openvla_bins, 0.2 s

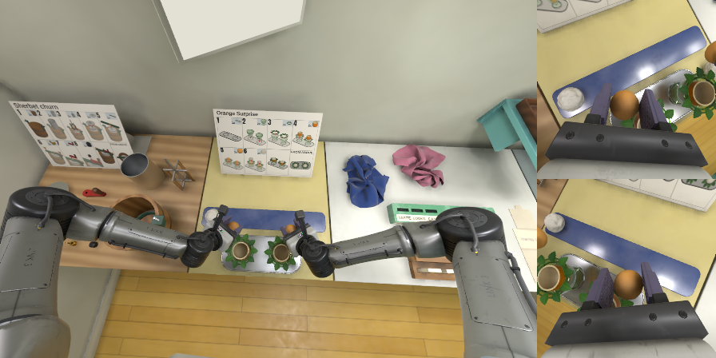R 77 172 725, -35 -27 90, 87 -46 20, 43. L -124 163 728, 42 -18 89, 78 57 -25, 44. Base. Head 5 66. Camera 884, 0 -41 -91

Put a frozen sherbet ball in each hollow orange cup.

115 155 118 128 127 124 110 138 155 118 128 124 120 111 128 128 128 128 128
